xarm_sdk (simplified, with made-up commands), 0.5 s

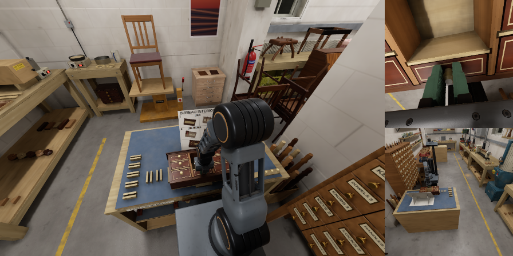R 351 25 887, -1 0 -100, -2 -100 0, 15. Base. Head -11 44. Camera 20 151 1562, 70 -14 -70, -19 -98 0
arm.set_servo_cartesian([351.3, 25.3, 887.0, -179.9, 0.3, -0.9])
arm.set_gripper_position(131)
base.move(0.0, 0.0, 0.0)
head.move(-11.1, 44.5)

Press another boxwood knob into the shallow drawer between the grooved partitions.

arm.set_servo_cartesian([351.5, 25.1, 881.5, -180.0, 0.4, -0.9])
arm.set_gripper_position(0)
head.move(-11.2, 44.5)
